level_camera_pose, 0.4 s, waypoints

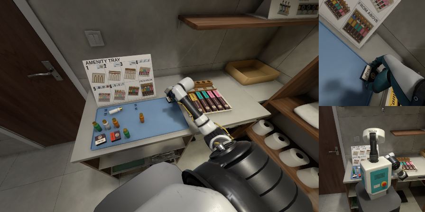R 97 553 552, 0 100 0, -38 0 92, 48, tips 16 19 125, 22 81 126, 5 83 126, -10 40 66, -21 39 60. Base. Head -32 47. Camera 579, 2 76 65, 100 -2 0
R524638388500600500462500592048t500500500i500500500m500500500r500500500l500500500 B500500500 E500500

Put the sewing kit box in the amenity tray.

R524635388500600500461500592033t499501500i499497501m500499499r500500499
